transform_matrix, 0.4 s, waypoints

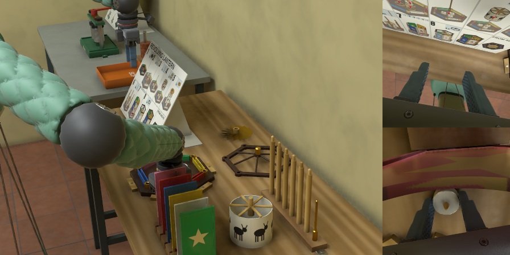R 558 -351 23, 0 0 -100, -99 -17 0, 36. L 607 223 272, 0 0 -100, 0 -100 0, 50. Base. Camera 192 -1670 920, 28 86 -43, 94 -33 -4
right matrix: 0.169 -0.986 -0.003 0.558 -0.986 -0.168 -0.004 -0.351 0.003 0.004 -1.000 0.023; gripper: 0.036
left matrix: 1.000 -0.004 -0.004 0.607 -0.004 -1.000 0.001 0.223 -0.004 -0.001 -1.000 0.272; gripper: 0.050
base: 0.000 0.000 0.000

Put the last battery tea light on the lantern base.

right matrix: 0.093 -0.996 0.003 0.567 -0.996 -0.093 0.000 -0.313 0.001 -0.003 -1.000 0.067; gripper: 0.027
left matrix: 1.000 -0.004 -0.003 0.606 -0.004 -1.000 0.000 0.223 -0.003 0.000 -1.000 0.272
